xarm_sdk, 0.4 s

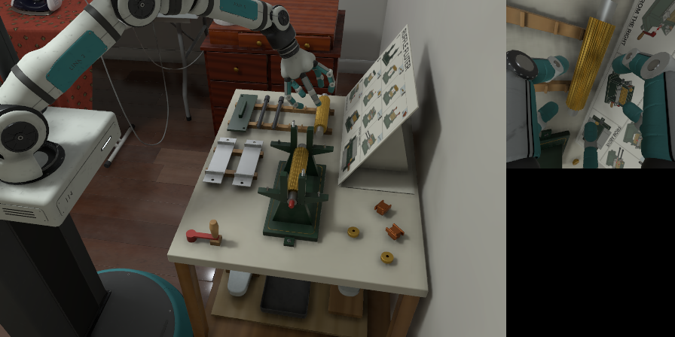R 635 513 104, 47 1 -88, 72 -59 37, 86, tips 0 -51 146, 48 -16 146, 30 41 146, -30 41 146, -48 -16 146. Base. Camera 713 -623 835, -18 72 -67, 98 19 -5
arm.set_servo_cartesian([635.3, 513.3, 103.9, 157.0, -16.4, 57.7])
arm.set_gripper_position(461)
arm.move_thumb(0.0, -51.0, 146.4)
arm.move_index(48.4, -15.8, 146.4)
arm.move_middle(29.5, 41.3, 146.2)
arm.move_ring(-29.9, 41.2, 146.1)
arm.move_little(-48.1, -15.9, 146.1)
base.move(0.0, 0.0, 0.0)

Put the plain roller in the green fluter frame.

arm.set_servo_cartesian([642.6, 518.0, 95.4, 156.6, -16.6, 57.3])
arm.set_gripper_position(459)
arm.move_thumb(0.0, -50.4, 146.6)
arm.move_index(48.1, -15.6, 146.3)
arm.move_middle(29.6, 41.6, 146.2)
arm.move_ring(-29.8, 41.1, 146.1)
arm.move_little(-48.3, -15.3, 146.1)
